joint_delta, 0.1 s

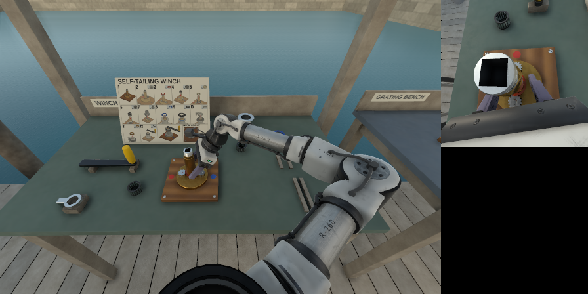R joints 63 95 -95 109 -56 63 -60, 694 54 63, -6 58 -82, 99 11 0, 58. Torso joints 594. Base. Camera 253 -8 571, 73 -7 -68, -10 -99 0

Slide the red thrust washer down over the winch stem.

R500500500500500500500507
